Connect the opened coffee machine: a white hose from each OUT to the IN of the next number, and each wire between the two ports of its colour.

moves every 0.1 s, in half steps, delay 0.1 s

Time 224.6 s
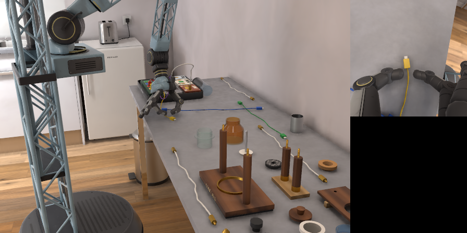C520 R489646664516586452412490453020t500477658i530624657m500521660r470625657e492475668

R499508502
R499508502
R497508501
R497508501
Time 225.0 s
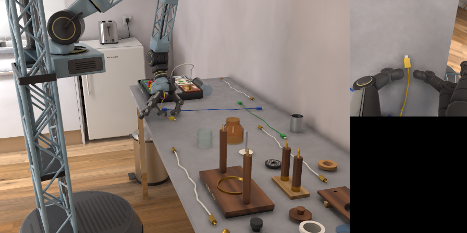C520 R488647665517586452413490452020t500477658i530624657m500521660r470625657e493477669

R500508500
R500508500
R500506500
R500506500
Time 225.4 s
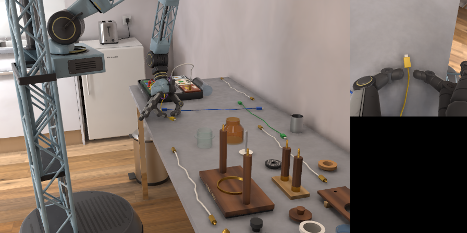C520 R488649665517586452413490452020t500477658i530624657m500521660r470625657e494479669

R500506500e505508494
R500500500
hold
hold
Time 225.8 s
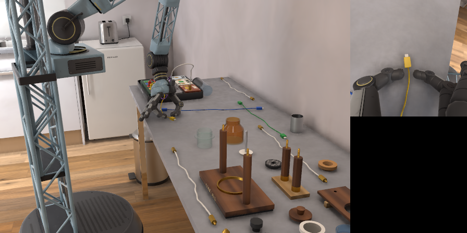C520 R488650665517586452413490452020t500478657i530624657m500521660r470625657e494479669

hold
hold
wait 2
Rt500504500m500496500e499500506
Rt500505500m500495500
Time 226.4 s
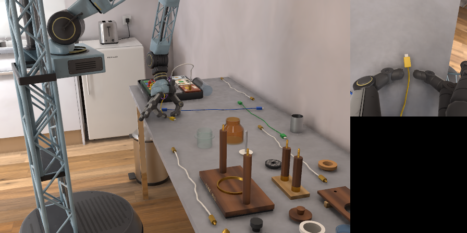C520 R488649665517586452413490452020t500477658i530624657m500520660r470625657e494479669

Rm500495500
Rt500504500m500495500
Rt500503500m500495500
Rt500503500m500495500
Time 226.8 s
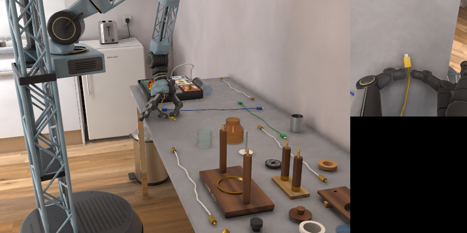C520 R488650665517586452413490452009t500482658i530624657m500514660r470625657e494479669

Rt500504500m500495500
Rt500504500m500495500
Rt500504500m500496500
Rt500504500m500496500
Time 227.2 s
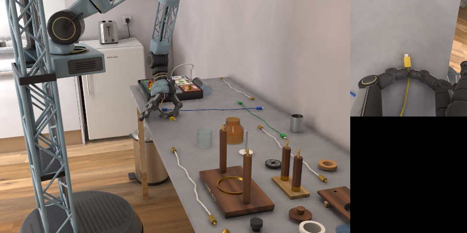C520 R488650665517586452413490452000t500486658i530624657m500509660r470625657e494479669

Rt500505500m500495500
hold
Rt500505499m500495499
Rt500506499
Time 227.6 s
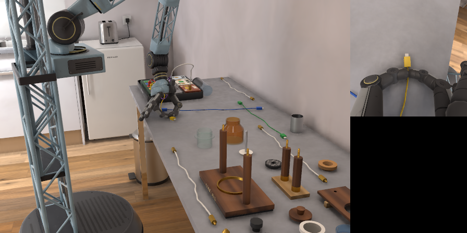C520 R488649665517586452413490452000t500489659i530624657m500507662r470625657e494479669

Rt500503499
Rt500504497i500499502m500492495r500498502
R501498498t500506495i500495504m500488492r500493506
R500492500t500509494i500493506m500485490r500493506
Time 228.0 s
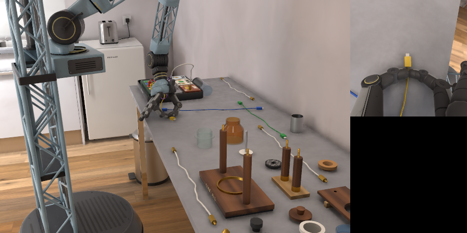C520 R488649665517586452413490452000t500489659i530624657m500507662r470624658e494479669

R500482500t500508495i500492506m500487492r500492506
R500472500t500505496i500492506m500490494r500492506
R498464499t500505497i500492506m500491495r500492506
R498456499i500492505r500492505
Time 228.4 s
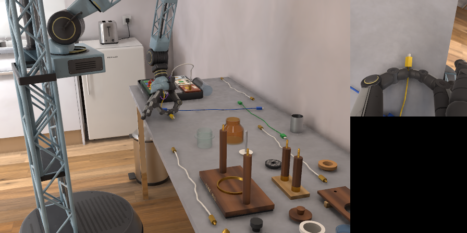C520 R488645665517586452413490452000t500489659i530614665m500507662r470614666e492475669

R500458500i500492505r500492505
R502466501i500492505r500492505
R500480500i500492504r500492505
Ri500492504r500494503
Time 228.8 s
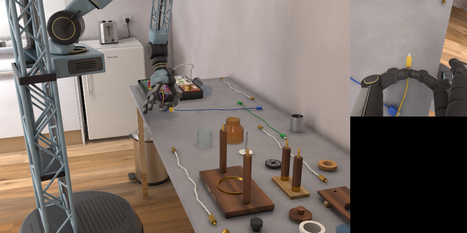C520 R488637665517586452413490452000t500489659i530605671m500507662r470604672e486467668

hold
Ri500497502r500498501
Rr500498501
hold
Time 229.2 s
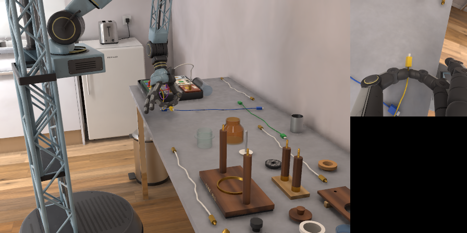C520 R488637665517586452413490452000t500489659i530598674m500507662r470599674e485466668

hold
hold
hold
R498490508500508500500
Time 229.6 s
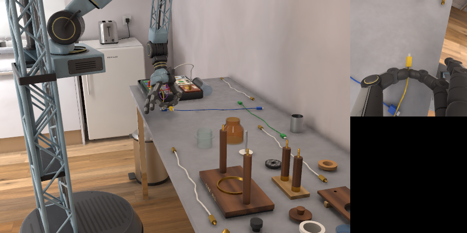C520 R488637665517586452413490452000t500489659i530598675m500507662r470598675e485466668

R495476515500516500500
R492460525500526500500e477470493
R492450531500534500500e472464489
R490436540500544500500t500506496i500499500m500490494r500499500e465458485
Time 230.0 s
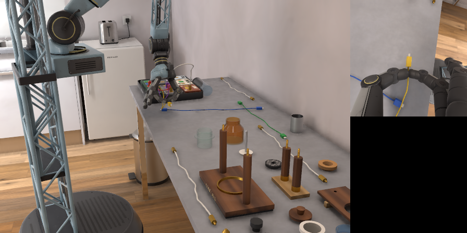C520 R487631668510586450407490464000t500489659i530598675m500507662r470598675e482462668

R486426549500552500500i500498501m500489494r500498501e459456483
R481418564501562498500t500507496m500488493r500498501e459456485
R477418576501570498500t500508495i500498501m500487492
R471428593502572496500m500486491
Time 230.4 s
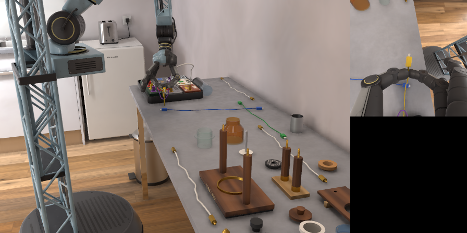C520 R483616679492586450400492502000t500489659i530596676m500507662r470596676e474454665

R468444604499572493500t500509494m500485490r500499500
R464452612498572490500
R464456613495572491500m500485491
R468460613495574491500
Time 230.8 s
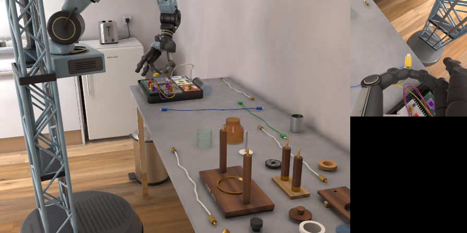C520 R476604701474587458413499550000t500489659i530595676m500507662r470595676e468449669

R474466614497574492500
R489478616501574494500
R502490616507574495500
R516502616510574494500
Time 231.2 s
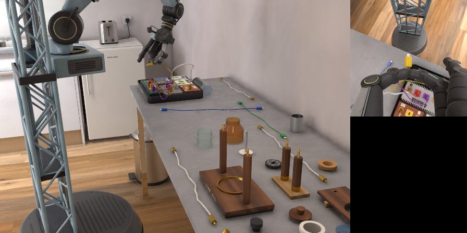C520 R472598725462589474450504586000t500489659i530595676m500507662r470595676e465448676

R525506614511572492500
R539510605511566492500
R551514593511560490500
R557516576509552491500
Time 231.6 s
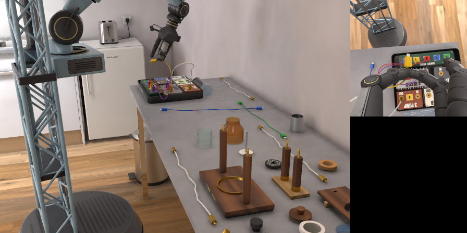C520 R478599748460592498496500600000t500489659i530595676m500507662r470595676e468450679

R553514561509542491500
R543512545508532493500
R531508533505524494500
R520506518503516495500
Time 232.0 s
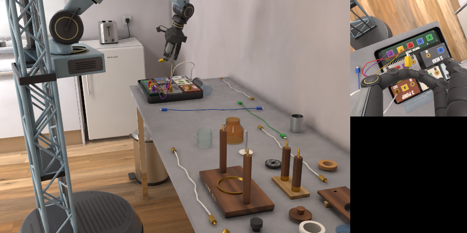C520 R487602760466593513523495597000t500489659i530595676m500507662r470595676e470453682

R512504512502508496500
R506502505503504499500t500508495m500487492
Rt500505496i500499501m500490494r500499501
Rt500505497i500501500m500491495r500501500
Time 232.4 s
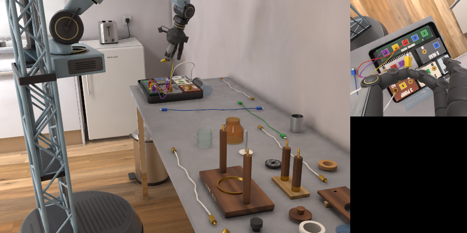C520 R490602762469594516529493596000t500489659i530595676m500507662r470595676e470454683

hold
Ri500502499r500502499
hold
R501500498499500497500r500502499
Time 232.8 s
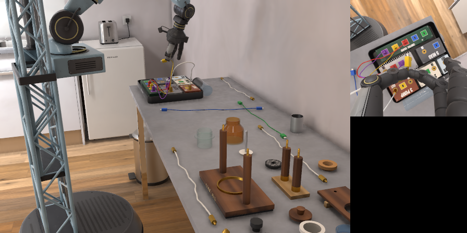C520 R490602762469594516529493596000t500489659i530596676m500507662r470596676e470454683

R504500497495500491500i500501499
R506502496493502483500
R508506497490502471500
R512510493485502462500t500506496i500499500m500490494r500499500e438468550
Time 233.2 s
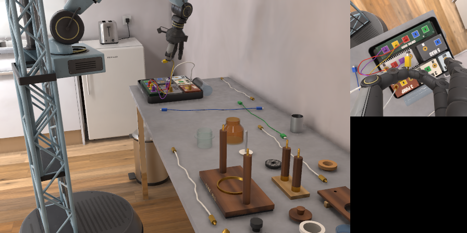C520 R491603761476596513529494596000t500489659i530597675m500507662r470597675e467452685

R514510493484504459500t500507496i500498501m500488493r500498501e438472550
R517510493484504459500t500507495m500487492e441478554
R516512490486504460500t500509494m500486491e439482562
R515512492487506463500m500485491e439488566
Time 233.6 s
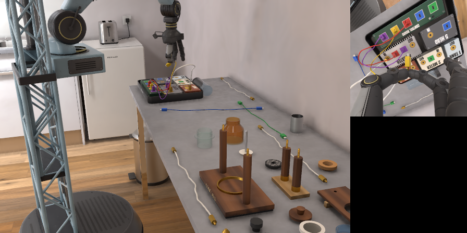C520 R495606759504600503530496595000t500489659i530596676m500507662r470596676e456446695

R516514490486508464500r500499500e440496569
R519516489488510465500i500499500e441504572
R519516489488512465500e444510575
R519518487488516465500e454518578
